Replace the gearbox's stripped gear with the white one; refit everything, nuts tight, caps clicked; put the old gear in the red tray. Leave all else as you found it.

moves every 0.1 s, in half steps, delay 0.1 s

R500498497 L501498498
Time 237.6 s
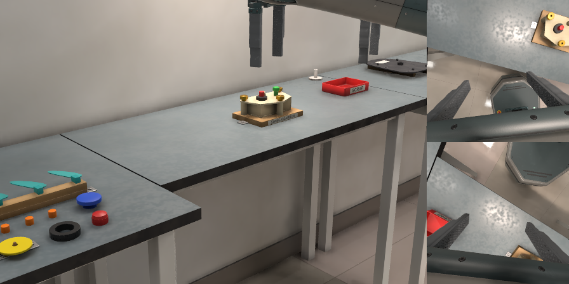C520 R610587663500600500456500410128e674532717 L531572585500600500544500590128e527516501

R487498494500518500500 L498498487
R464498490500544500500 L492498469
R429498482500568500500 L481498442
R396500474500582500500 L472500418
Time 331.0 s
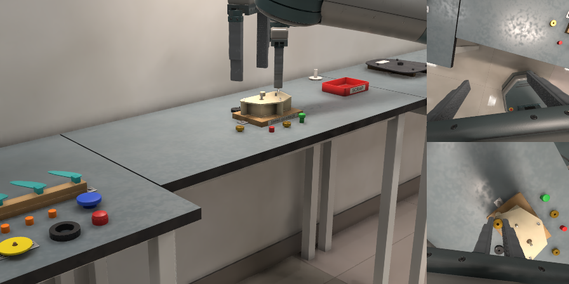C520 R546607669500600500478500402020e625538700 L519572551500600500544500590128e532520469

R466532571502590501500
R466554574502590501500
R468568568502590501500
R477574551502592501500
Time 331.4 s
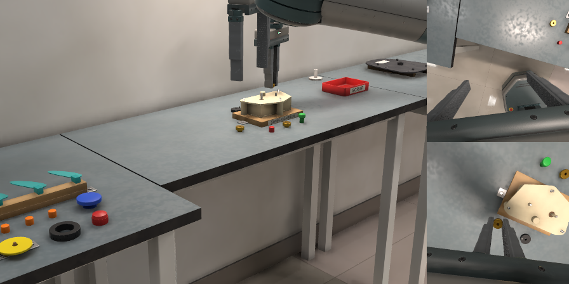C520 R541613679500600500435500424020e623542699 L519572551500600500544500590128e532520469

R486570535502586501500
R493556518502564501500
R498538509
R500520503
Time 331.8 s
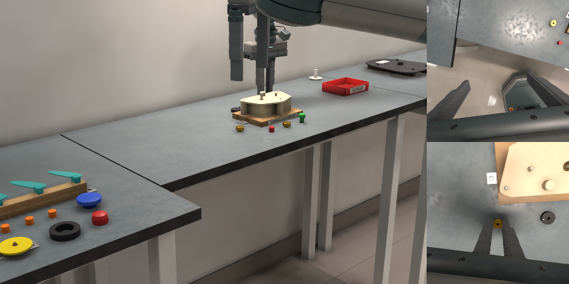C520 R538623685500600500409500459020e622548698 L519572551500600500544500590128e532520469

hold
hold
hold
R503500500500500500511
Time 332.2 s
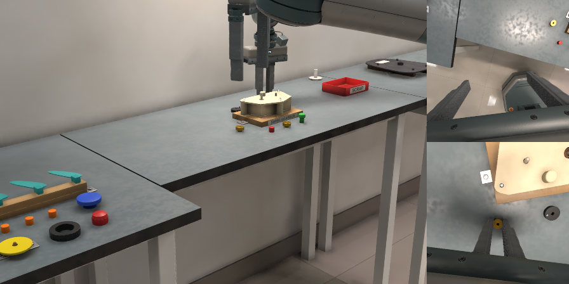C520 R538625685500600500408500462020e622548698 L519572551500600500544500590128e532520469

hold
hold
R501498498
R501494498
R501476498
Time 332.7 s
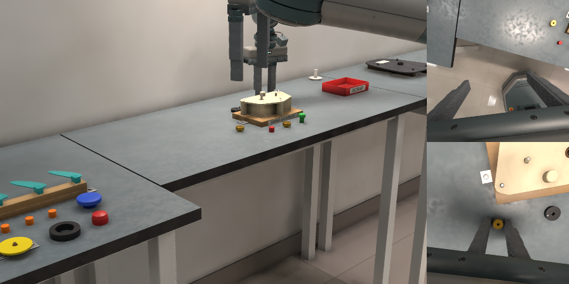C520 R538625685500600500407500462031e622548698 L519572551500600500544500590128e532520469

R501454496500506500500e498474499
R500430482500534500500e493458496
R497416463500568500500e487456491
R494416437500594500500e477460483
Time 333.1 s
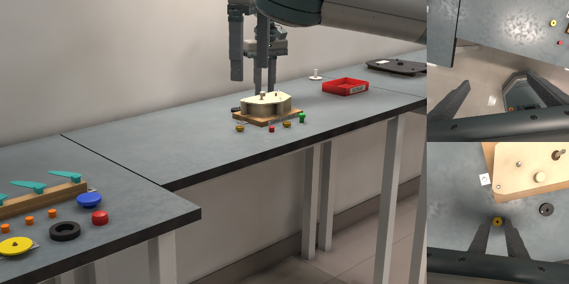C520 R538617683500600500403500475031e622543698 L519572551500600500544500590128e532520469

R490426416500608500500e470466477
R489442399500612500500e462470470
R487456392500614500500e460474466
R489478393500614500500
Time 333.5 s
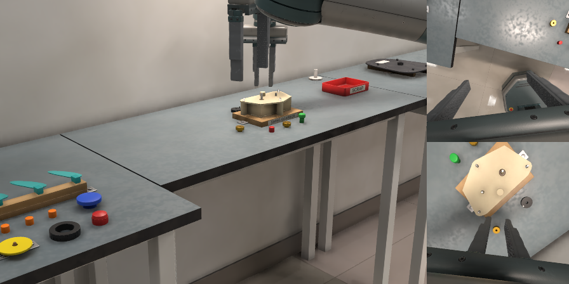C520 R536607669500600500406500534031e617537695 L519572551500600500544500590128e532520469

R490496404499608502500
R495516435499580502500
R497528463499548502500
R500530487
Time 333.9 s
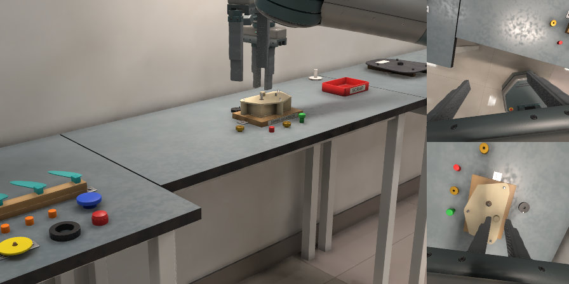C520 R534608657500600500432499573031e613537691 L519572551500600500544500590128e532520469

R503524497
R503514500
hold
hold
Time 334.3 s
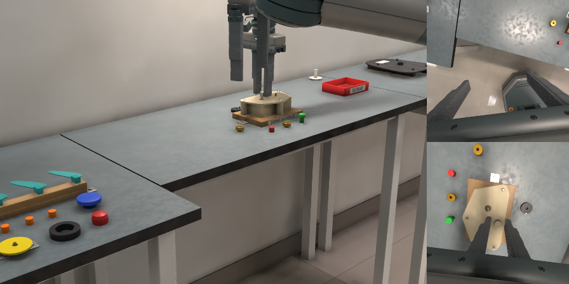C520 R534611657500600500435500576031e613539691 L519572551500600500544500590128e532520469

hold
hold
R501498498500500500469
hold
hold
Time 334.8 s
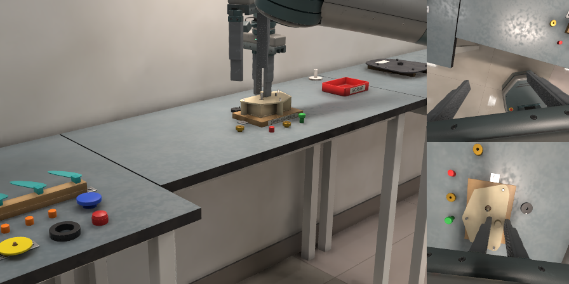C520 R534611657500600500435500576015e612539691 L519572551500600500544500590128e532520469

hold
R503492500
R503482500
R503464500
R502448501
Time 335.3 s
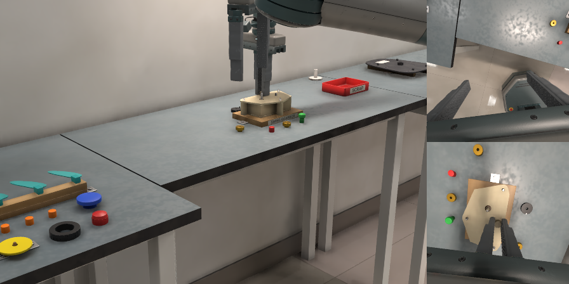C520 R534610656500600500435500576014e612538691 L519572551500600500544500590128e532520469

R517442514
R543448542
R569462567
R588480588498500499500
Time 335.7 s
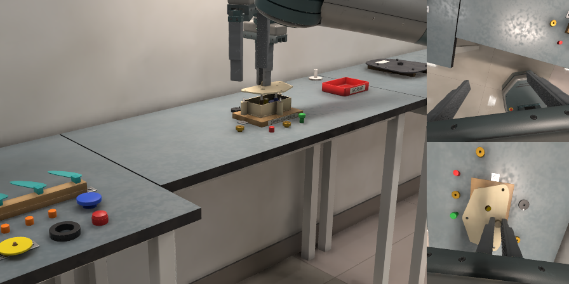C520 R537602660499600501435499576014e618534695 L519572551500600500544500590128e532521469

R597498593
R597514596
R595528592e601514557
R594540590
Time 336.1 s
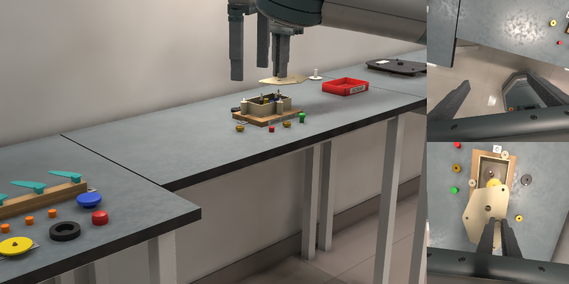C520 R551602674500600500434500576014e634536705 L519572551500600500544500590128e532520469

R588556585
R580572576
R563586562
R544590540
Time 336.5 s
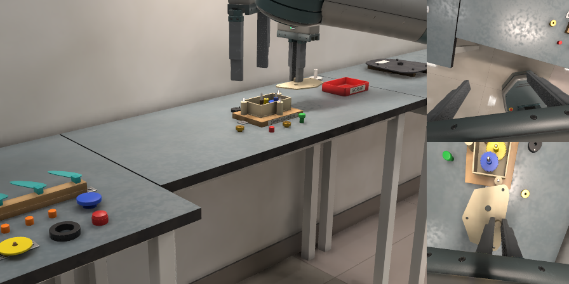C520 R564611687500600500434500576014e648540712 L519572551500600500544500590128e532520469

R526578525
R512556510
R506534502
hold
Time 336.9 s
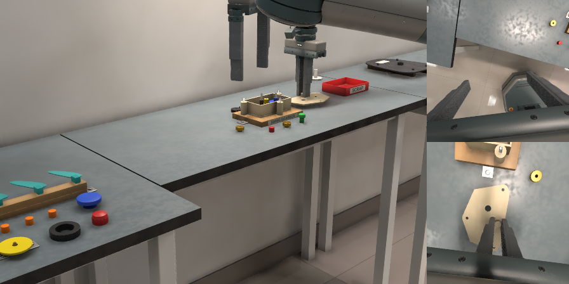C520 R569623692500600500434500576014e651546712 L519572552500600500544500590128e532520469

hold
hold
R503500500500500500510
hold
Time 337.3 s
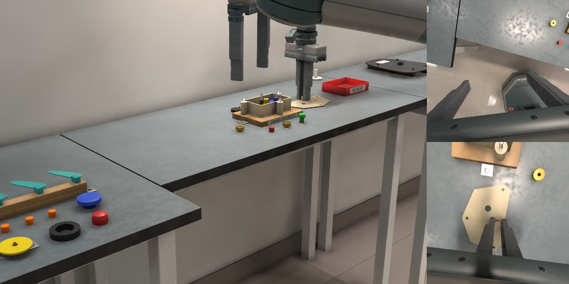C520 R569624692500600500434500576015e651546712 L519572551500600500544500590128e532520469

hold
hold
R501494498
R501478498
R498456496
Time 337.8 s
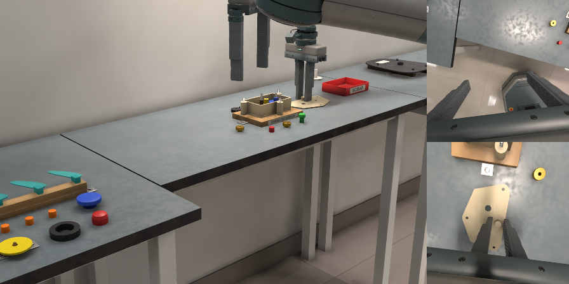C520 R569624692500600500434500576024e651546713 L519572552500600500544500590128e532520469

R487434481
R474422459e464464487
R457426437e440462478
R445436419
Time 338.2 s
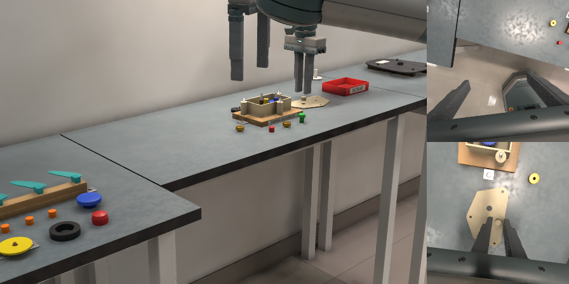C520 R567615689500600500435500576024e647541711 L519572552500600500544500590128e532520469

R438450410
R434460404
R433468400
R431478399
